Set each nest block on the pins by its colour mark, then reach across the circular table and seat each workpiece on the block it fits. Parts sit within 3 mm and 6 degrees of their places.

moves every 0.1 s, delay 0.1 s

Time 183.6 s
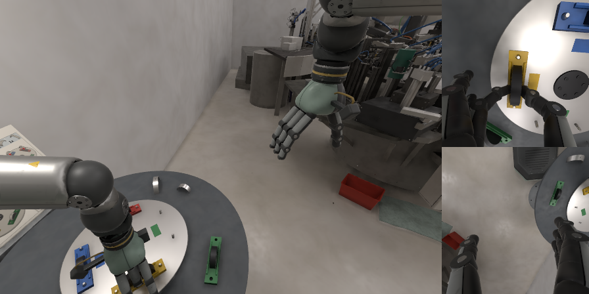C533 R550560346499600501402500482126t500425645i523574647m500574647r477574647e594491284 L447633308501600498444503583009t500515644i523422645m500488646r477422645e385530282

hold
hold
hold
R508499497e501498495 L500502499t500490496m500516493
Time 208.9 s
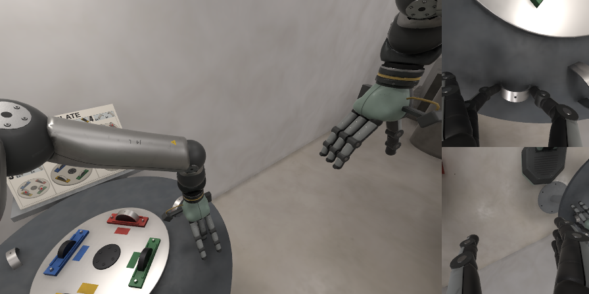C533 R576560338500600499402500482126t500425645i523574647m500574647r477574647e602487266 L480642346500600500450500587049t500534645i523401632m500468647r477398630e430532304

Lt500489498i500506505m500517496r500506505
Li500505503r500506505
Li500504503r500507505
Li500503502r500507505
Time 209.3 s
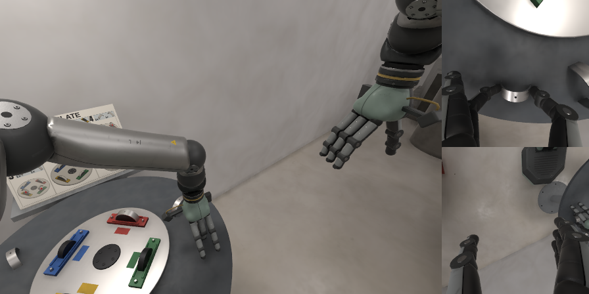C533 R576560338500600499402500482126t500425645i523574647m500574647r477574647e602487266 L480642346500600500450500587047t500534645i523409639m500469646r477406636e430532304

L500499500501500500500i500505503r500507504
L500497500i500502501r500507504
L500491499i500502501r500506503
L499483498i500503502r500506503
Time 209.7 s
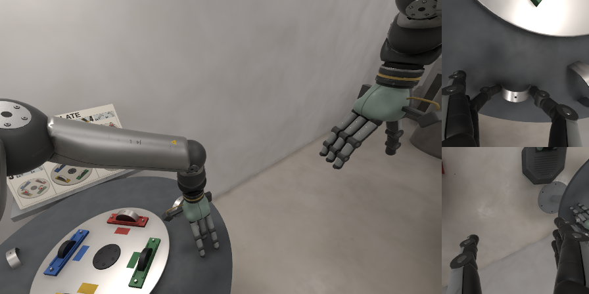C533 R576560338500600499402500482126t500425645i523574647m500574647r477574647e602487266 L481641347500600500450500587047t500534645i523413641m500469646r477414641e430531304

L494474497500503500500i500504502r500506503
L486468496500506499500e488477489
L471470493500508500500r500504502
L457478489500509500500i500502501
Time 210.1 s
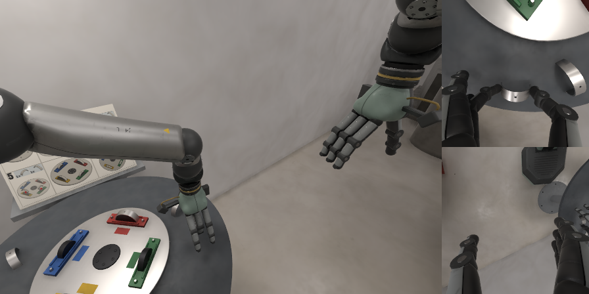C533 R576559338500600499402500482126t500425645i523574647m500574647r477574647e602487266 L476630346500600501455500590047t500534645i523417643m500469646r477420644e424522299

L448487487500510500500
L446495487500510500500i500503501
L446498488500510500500e458501482
L445499487500510500500e455509482
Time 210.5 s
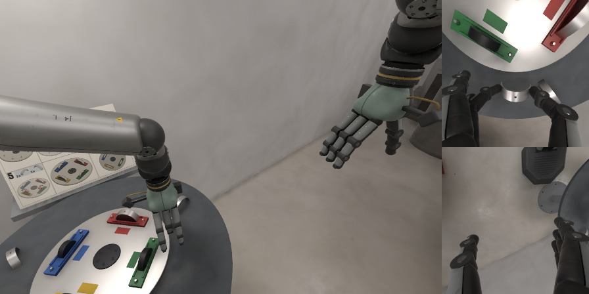C533 R576559338500600499402500482126t500425645i523574647m500574647r477574647e602487266 L455625341500600501469499595047t500534645i523419644m500469646r477422645e405518290

L446500486500509501500i500503501m500515497e456513480
L445500486500509501500e457516478
L445500487500510501500e462513476
L447500487500510500500
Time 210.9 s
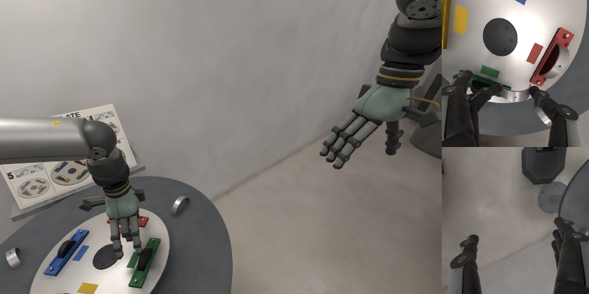C533 R576559338500600499402500482126t500425645i523574647m500574647r477574647e602487266 L431625335500600501484499599047t500533645i523422645m500469647r477422645e386524280

L446499487500510500500e469511473
L447499487500509501500e473511474
L446500487500509501500
L447501487500509501500
